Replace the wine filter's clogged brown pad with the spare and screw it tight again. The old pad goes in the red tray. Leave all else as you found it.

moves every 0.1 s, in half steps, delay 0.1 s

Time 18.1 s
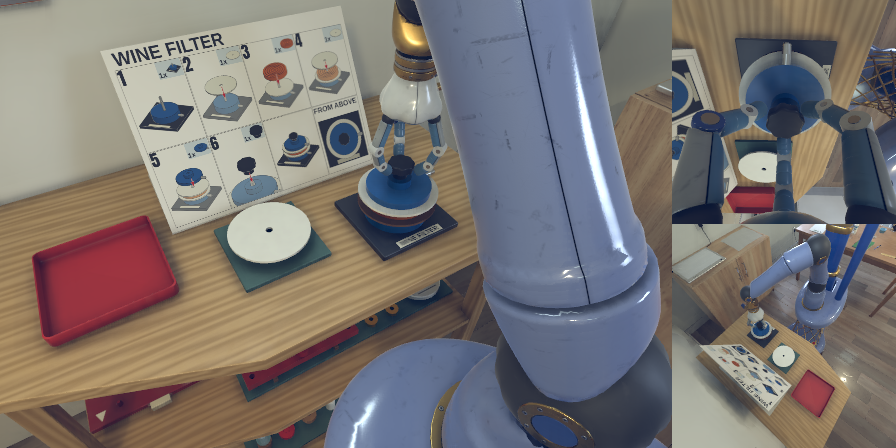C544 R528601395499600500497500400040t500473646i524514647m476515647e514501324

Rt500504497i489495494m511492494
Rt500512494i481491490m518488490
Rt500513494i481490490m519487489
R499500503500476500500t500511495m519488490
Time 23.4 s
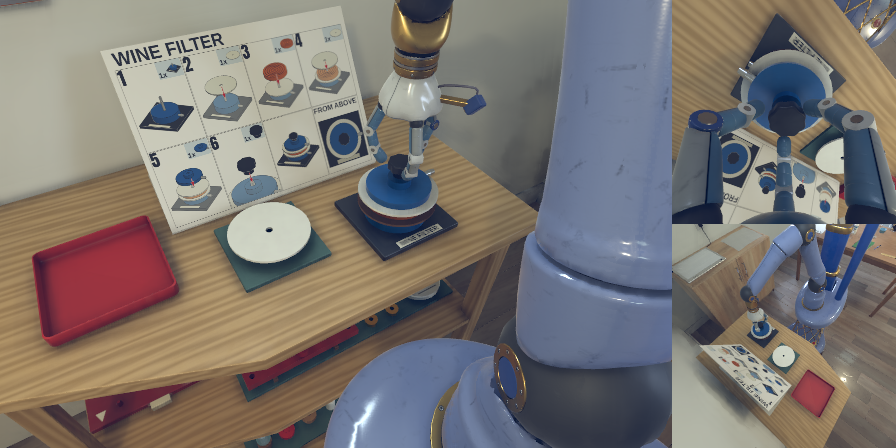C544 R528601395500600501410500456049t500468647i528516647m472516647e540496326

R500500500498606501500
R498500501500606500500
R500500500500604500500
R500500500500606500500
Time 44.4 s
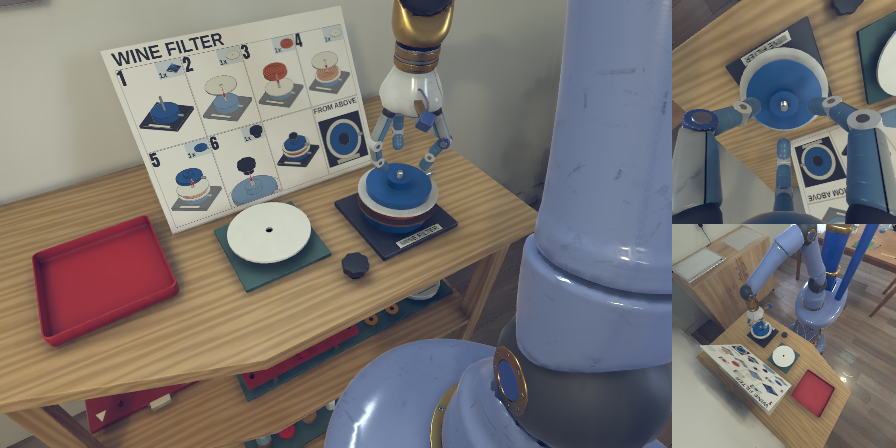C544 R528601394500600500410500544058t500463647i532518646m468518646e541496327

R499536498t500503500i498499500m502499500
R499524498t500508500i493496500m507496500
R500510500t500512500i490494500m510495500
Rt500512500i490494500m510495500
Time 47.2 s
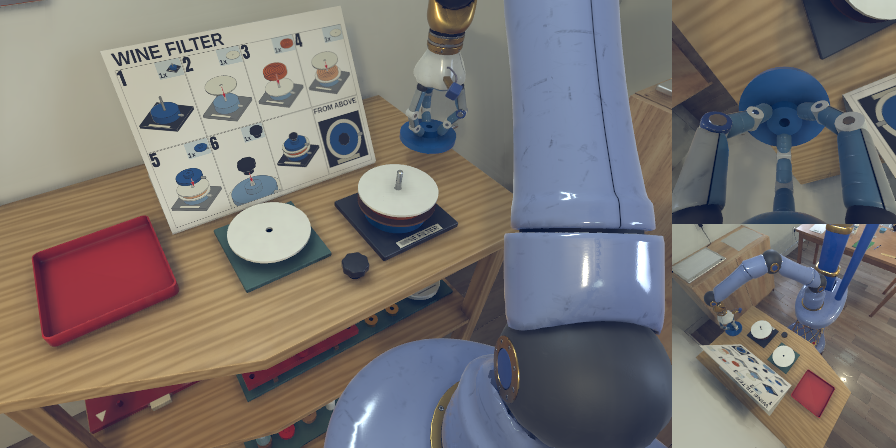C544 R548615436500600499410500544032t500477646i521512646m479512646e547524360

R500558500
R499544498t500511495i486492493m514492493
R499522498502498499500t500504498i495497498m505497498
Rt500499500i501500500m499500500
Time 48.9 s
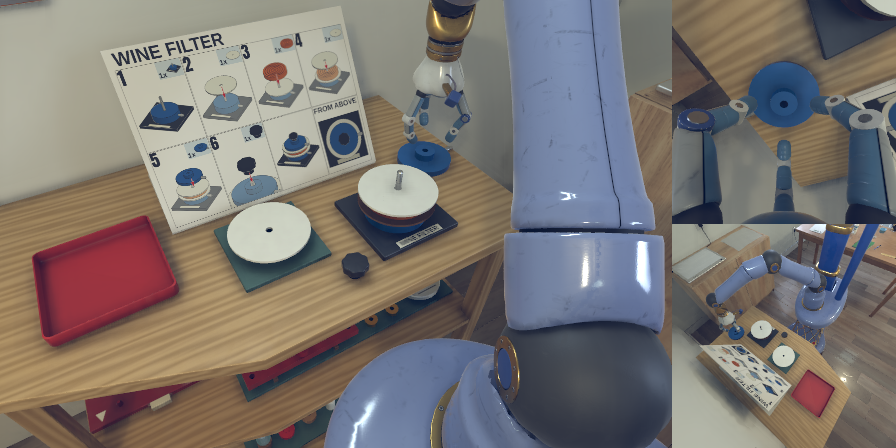C544 R547610435500600501410500543076t500453647i540523647m461523647e547519357

R480462458t500482500i516509500m484509500
R476472451t500484500i516509500m484509500
R475482447t500484500i516509500m484509500
R476488445t500487500i514508499m486508499
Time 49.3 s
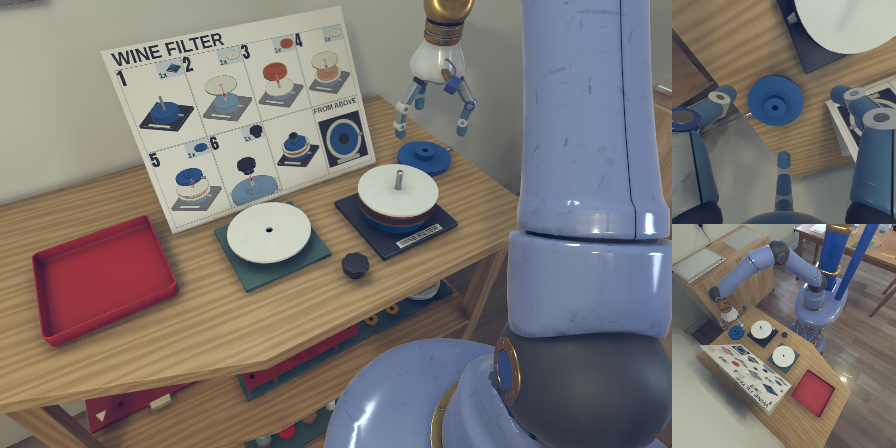C544 R543602426500600501410500543121t500431647i559534647m441534647e545510348

R476488443
R474488443t500494500
R474488445t500496499
R474488445
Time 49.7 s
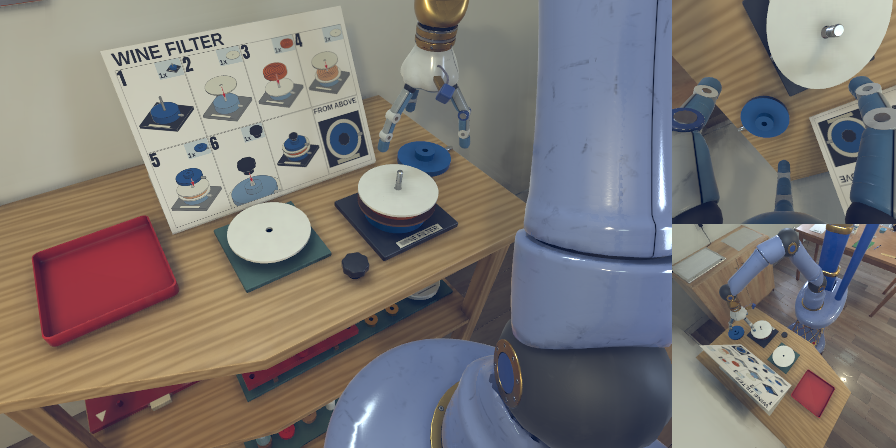C544 R537600413500600501410500544142t500419647i571541646m430541646e543502338

R474488443
R474490443
R476494445
R479508452498502501500
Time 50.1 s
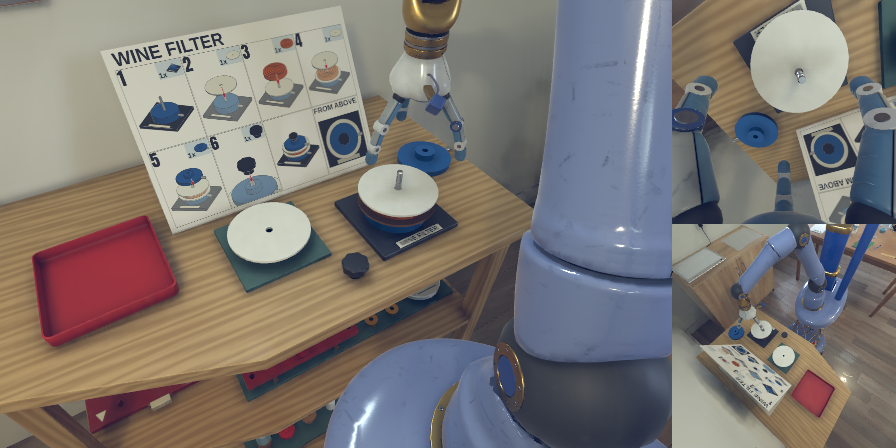C544 R531598401500600501410499544142t500418646i571541646m429541646e541497328

R482528464
R490540480
R495540491
R499528498
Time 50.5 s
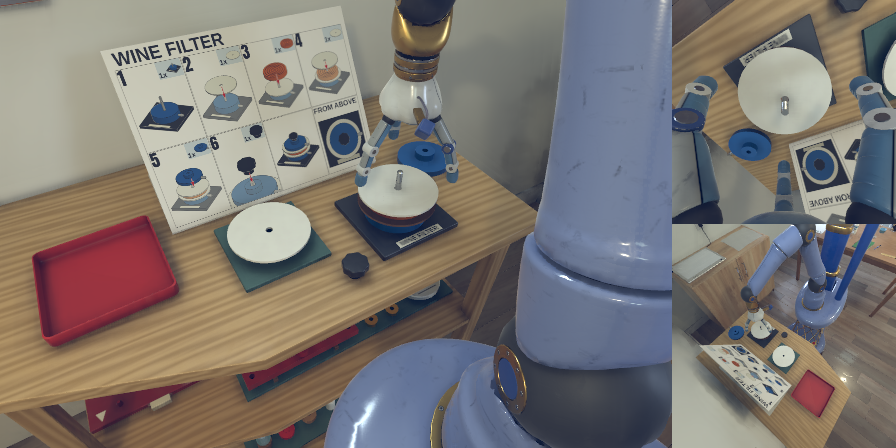C544 R528603395500600501410500544142t500418646i571541646m429541646e541496327

hold
hold
hold
R500516500
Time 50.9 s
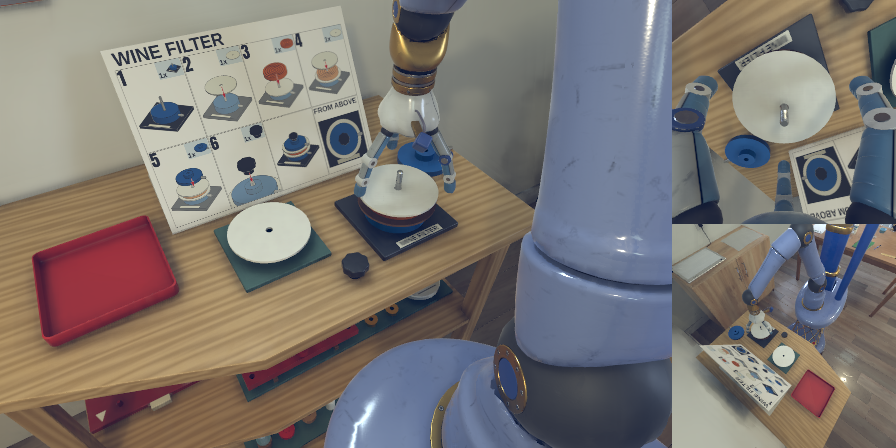C544 R528607394500600500410500544142t500418646i571541646m429541646e540497328

R498534501
R498540501
R500536500t500505500i497498500m503498500
R502522499t500510500i492495500m508495500
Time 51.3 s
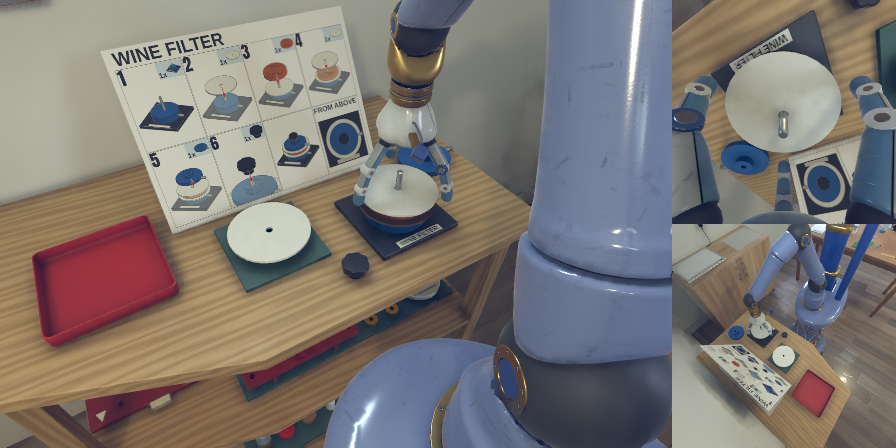C544 R528613394500600500410500544142t500418646i571541646m430541646e540499333

R500510500t500513500i489494500m511494500
R500502500t500503502i495498502m505497502
Rt500506502i491495503m509495503
Rt500510503i485491504m515491504
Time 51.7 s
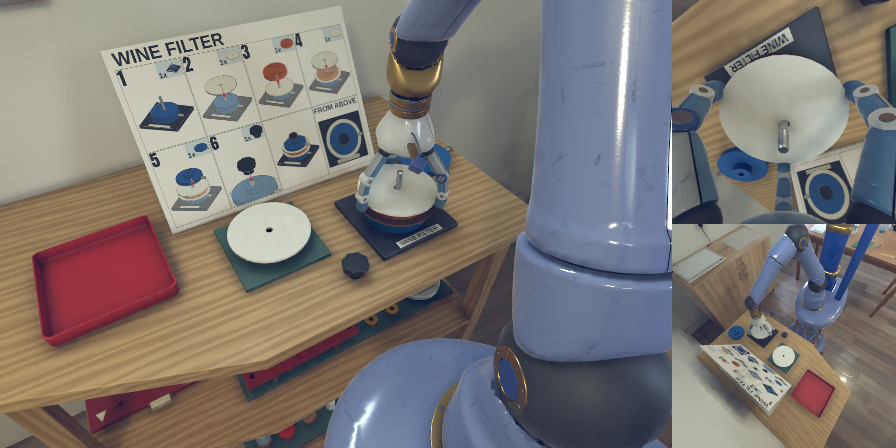C544 R528616394500600500410500544132t500426647i564537647m436537647e540500333

Rt500511502
R500498500
R500480500
R500460500
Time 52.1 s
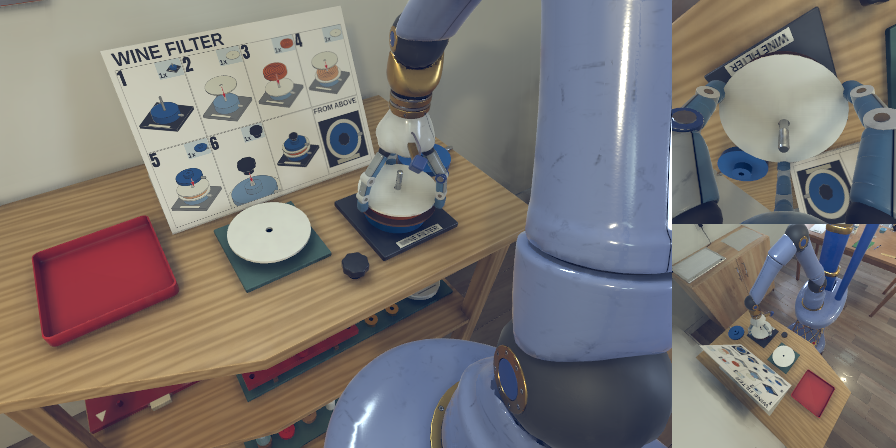C544 R528615394500600500410500544129t500427648i563536648m438536648e540500333

R500442500m514493503
R500432500
R504434505
R507446515
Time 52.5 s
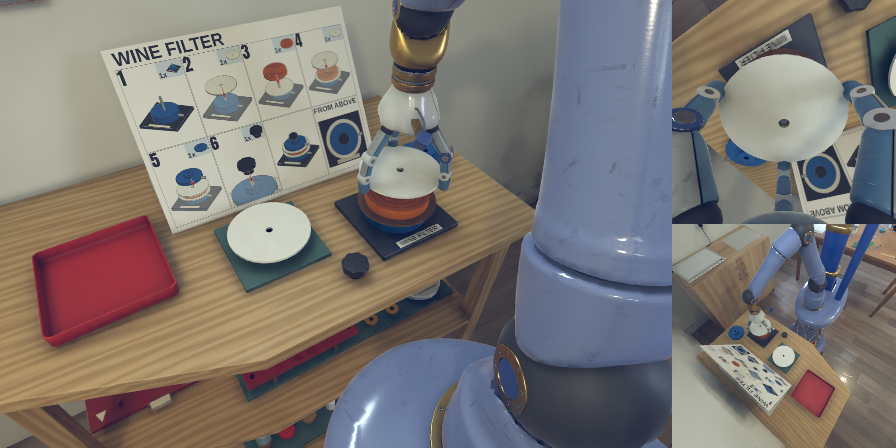C544 R528602395500600501410499544129t500427648i563536647m438536648e541496325

R516472537
R526496557
R537512576
R543520589
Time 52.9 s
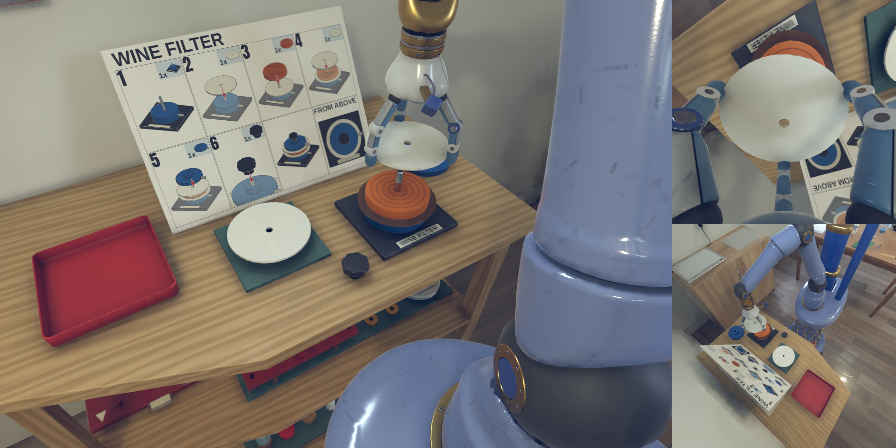C544 R532597404500600500410500544129t500427648i563536647m438536648e542500333

R545522595
R545522595
R540526588
R535532579
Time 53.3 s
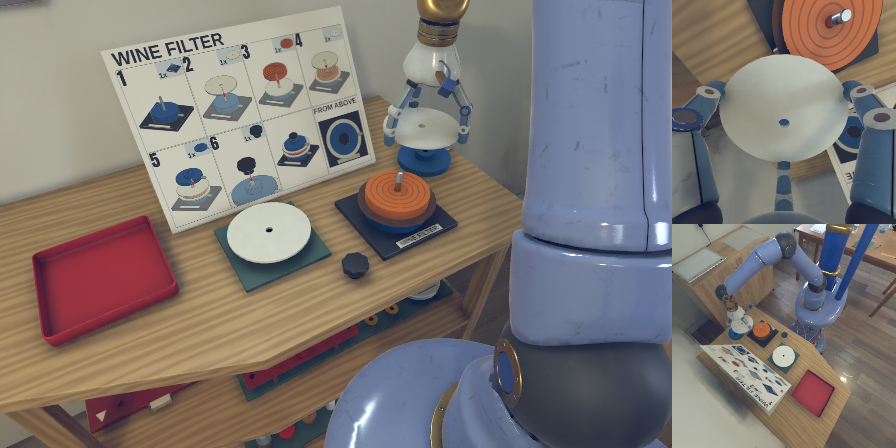C544 R541601422500600499410500544129t500427648i563536647m438536648e544509346

R528546562
R520558542
R511566522i486490503
R505570509
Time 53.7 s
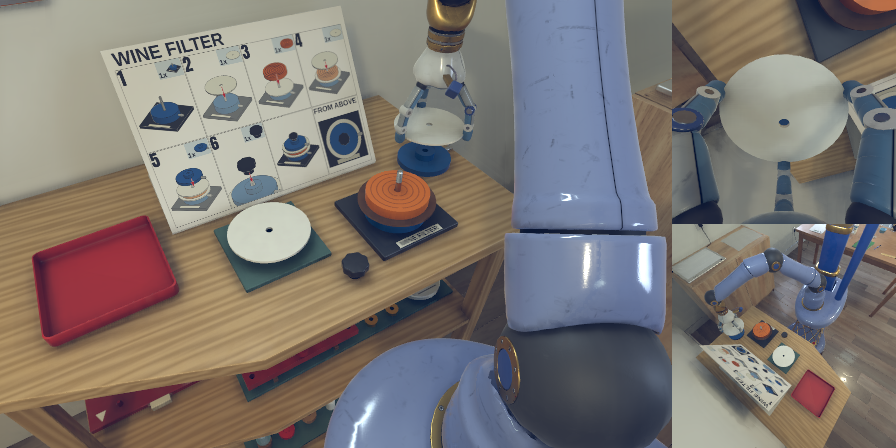C544 R547613436500600499410500544129t500427648i563536647m438536648e547523360

R501562504
R501546502t500507501i489493502m510494502
R500524500t500502501i496498501m503498501
R499506498500498500500t500499500i500501500m499500500
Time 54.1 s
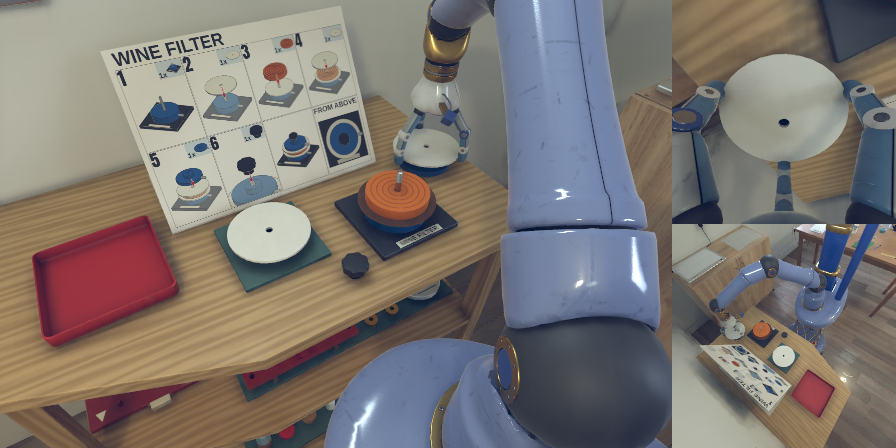C544 R548624437500600500410500544129t500427648i563536648m438536648e547527362

R499500498t500499500i501501500m499501500
Rt500499500i502501500m499501500
Rt500498500i502501500m498501500
Rt500494500i504502500m496503500
Rm496503500
R500496500i503502500m497502500
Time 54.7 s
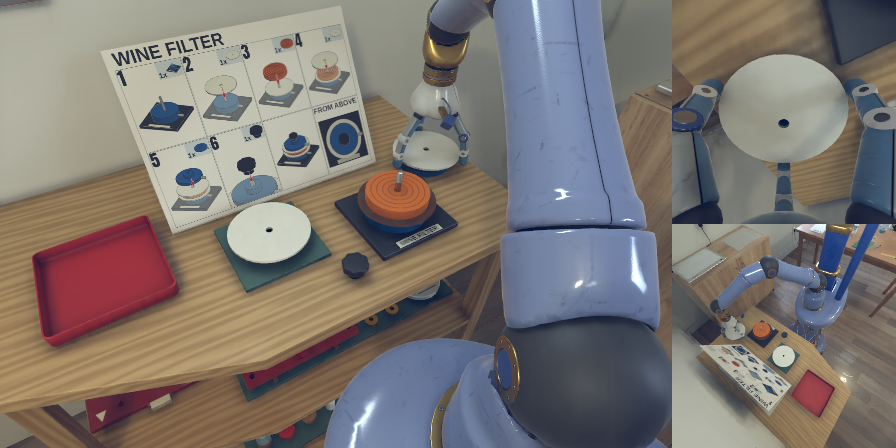C544 R548625436500600500410500543141t500421647i568539647m433539647e547527363

R500480500
R500460500t500502499i499500499m500500499
R499436496t500505499i496498499m503498499
R494418487
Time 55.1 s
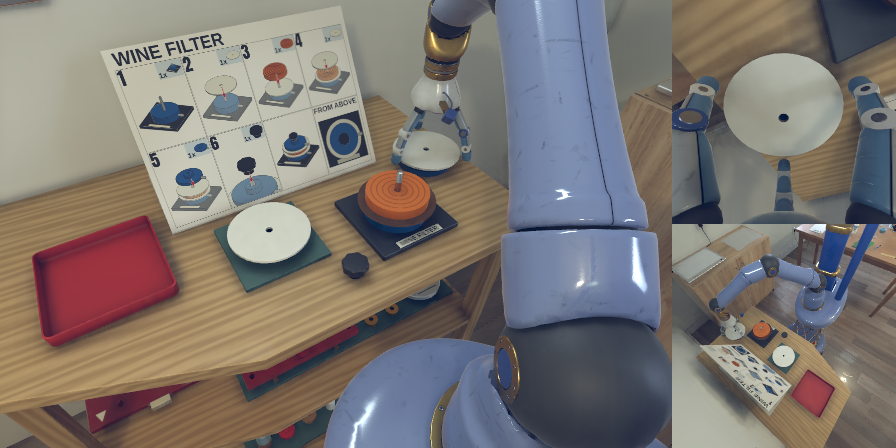C544 R548619436500600500410500543142t500420647i568539647m432540647e547524360

R485420467t500504500i496498500m503498500
R474436445t500504500i496498500m504498500
R466456425
R459472410t500500501i497498501
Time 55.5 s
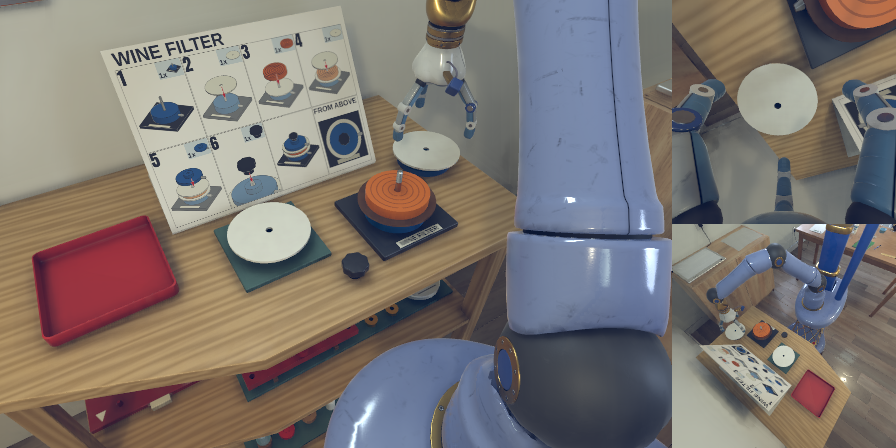C544 R544603428500600500410500544131t500426647i563536646m436537647e545511349

R455480403t500504502i492495502m507496502
R454482401t500501500i499500500m499500500
R458484406t500503500i496498501m505497501
R460488414498502501500t500499499i504502499m497501499
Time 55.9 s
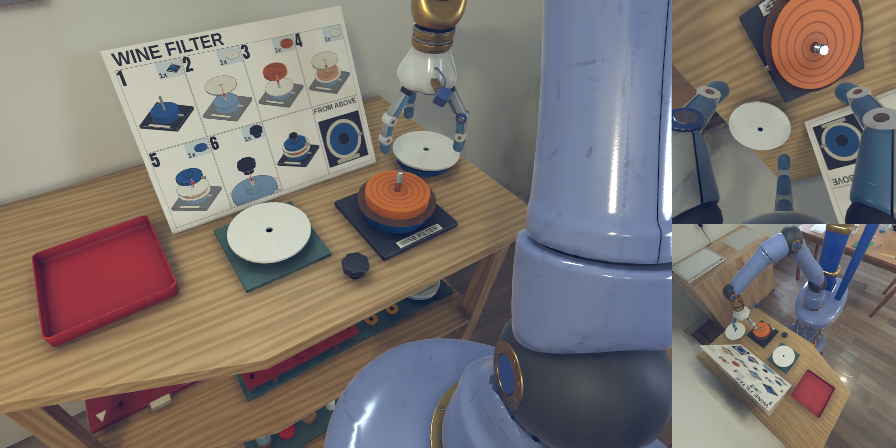C544 R534599407500600501410499544123t500429648i559534648m440535648e542499332

R469510434m498501499
R480532458i504502499
R491544480
R496542493
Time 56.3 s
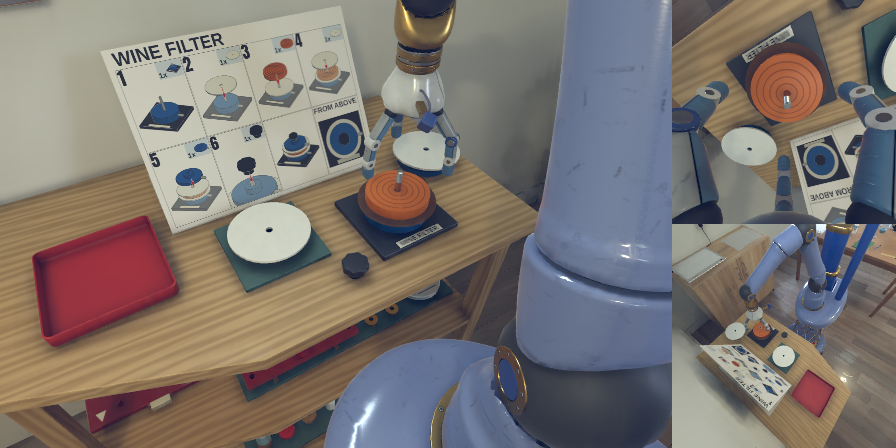C544 R529601395500600501411499545127t500428647i561535647m438536647e541496326

R499526498
R500508500
hold
hold
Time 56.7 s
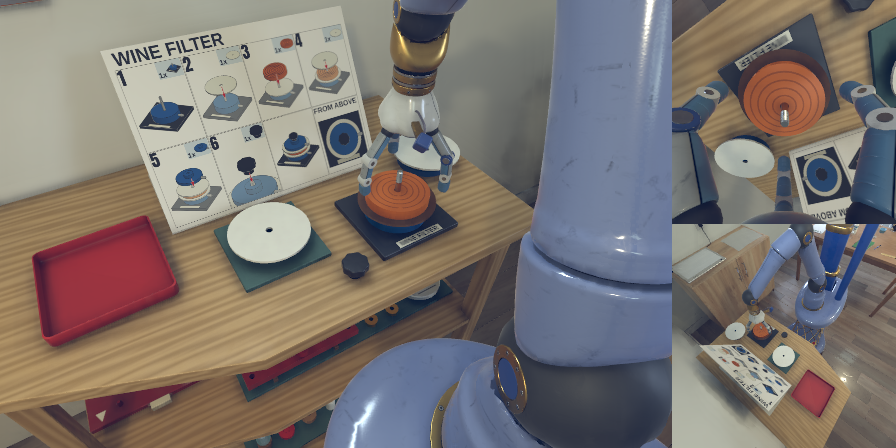C544 R528607394500600500410500544128t500428647i562536647m438536647e540497329

R498518501
R497534503
R497538503
R500534500t500504500i498499500m502499500
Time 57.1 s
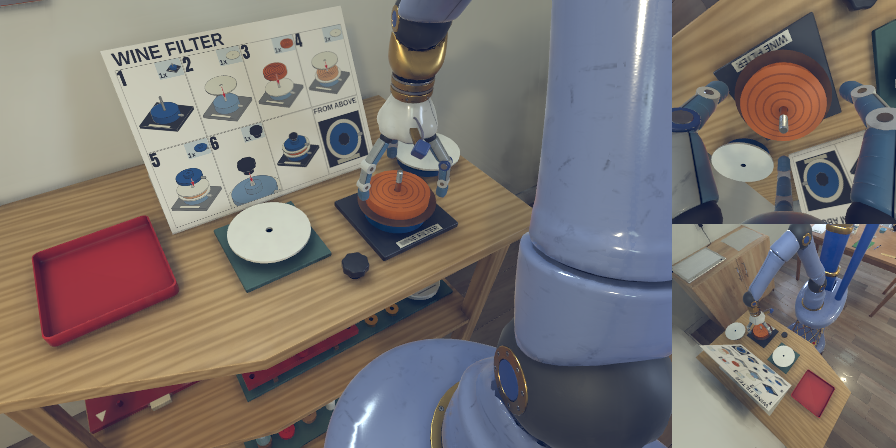C544 R528611395500600500410500544128t500428647i562536647m438536647e540498331

R500524500t500509500i493496500m507496500
R500510500t500512500i490494500m510494500
Ri490494500m510494500
R500500500t500502500i490494500m510494500
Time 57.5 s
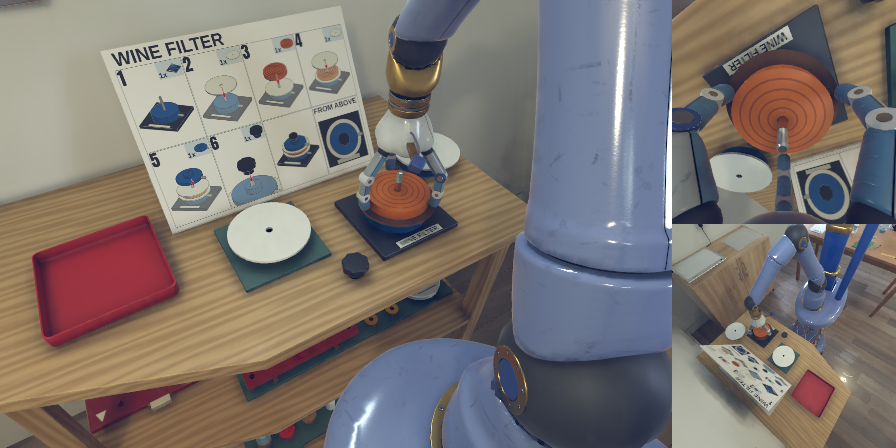C544 R528616395500600500410500544109t500438647i555531647m446531647e539500334

Rt500497501i497498501m502499501
Rt500503501i490495501m508496501
Rt500511501i484491500m515493500
Rt500510501i483491500m516492500
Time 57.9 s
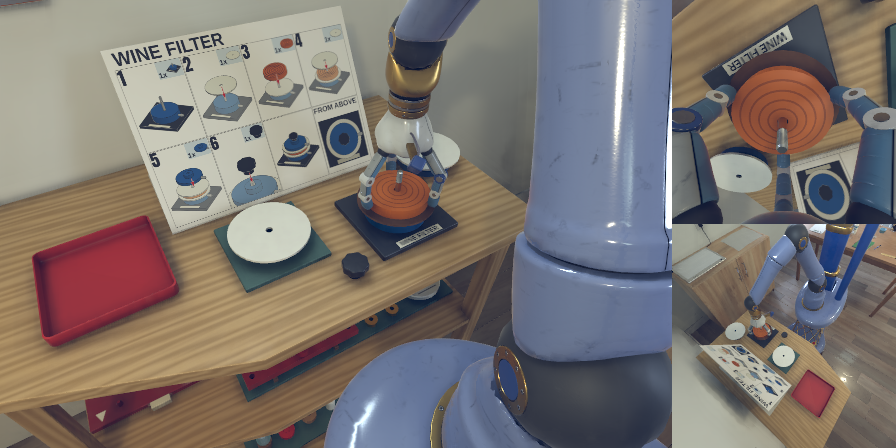C544 R528616395500600500410500544106t500437648i552530647m449529647e539500334

R500498500t500515499i479489498m520489498
R500482500t500514499
R500460500
R502442499m520490498
